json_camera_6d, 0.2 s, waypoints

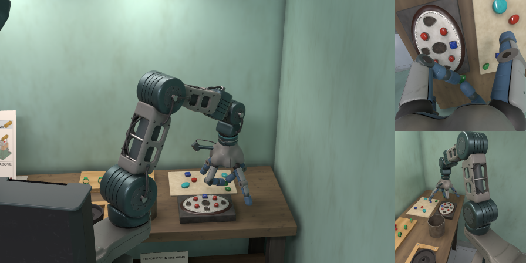R 87 173 1751, -3 89 45, 79 -25 56, 7, tips 0 -13 127, 109 0 150, 0 13 127, -109 0 150. Base. Camera 951, 1 -91 -42
{"arm": {"position": [0.087, 0.173, 1.751], "rotation": [-0.611, -0.369, 0.700, 0.791, -0.251, 0.558], "gripper": 0.007, "thumb": [0.000, -0.013, 0.127], "index": [0.109, 0.000, 0.150], "middle": [0.000, 0.013, 0.127], "ring": [-0.109, 0.000, 0.150]}, "base": [0.000, 0.000, 0.000]}

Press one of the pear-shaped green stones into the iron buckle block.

{"arm": {"position": [0.084, 0.181, 1.737], "rotation": [-0.472, -0.405, 0.783, 0.881, -0.193, 0.432], "gripper": 0.004, "thumb": [0.000, -0.011, 0.126], "index": [0.109, 0.000, 0.150], "middle": [0.000, 0.011, 0.125], "ring": [-0.109, 0.000, 0.150]}, "base": [0.000, 0.000, 0.000]}
